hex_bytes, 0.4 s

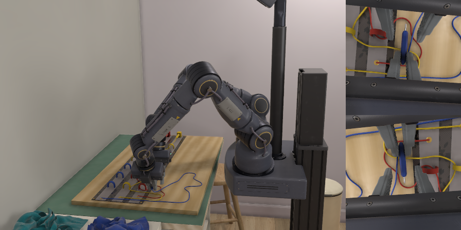R -85 615 1394, -6 97 -25, -97 0 23, 41. L -95 618 1350, 11 87 48, 97 0 -22, 10. Base. Camera 1478, -1 25 97, 100 3 0

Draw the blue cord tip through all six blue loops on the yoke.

7D18BB7157EC8407FCA136ED752797800800800FE4800800800
